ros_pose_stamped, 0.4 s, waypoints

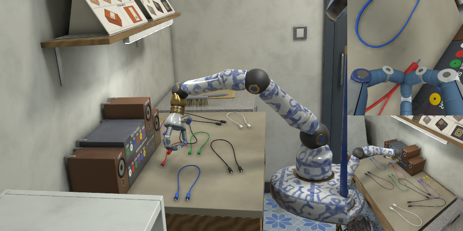R 599 201 66, 4 55 -84, 90 35 27, 1, tips 0 -9 132, 6 3 129, -8 7 133. Base. Camera 29 1586 687, 35 -89 -30, -94 -34 -8
pose: {position: {x: 0.5987, y: 0.2006, z: 0.0665}, orientation: {x: -0.512, y: -0.810, z: -0.254, w: 0.133}}
gripper: {position: 0.0013}
thumb: {thumb_x: 0.0000, thumb_y: -0.0091, thumb_z: 0.1324}
index: {index_x: 0.0058, index_y: 0.0035, index_z: 0.1292}
middle: {middle_x: -0.0077, middle_y: 0.0065, middle_z: 0.1329}
base: {forward: 0.0000, left: 0.0000, turn_left: 0.000}

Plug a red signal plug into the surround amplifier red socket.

pose: {position: {x: 0.5892, y: 0.2498, z: 0.0788}, orientation: {x: -0.657, y: -0.692, z: -0.283, w: 0.098}}
gripper: {position: 0.0000}
thumb: {thumb_x: 0.0000, thumb_y: -0.0016, thumb_z: 0.1274}
index: {index_x: 0.0003, index_y: 0.0000, index_z: 0.1257}
middle: {middle_x: 0.0029, middle_y: -0.0020, middle_z: 0.1244}
base: {forward: -0.0001, left: -0.0001, turn_left: 0.000}
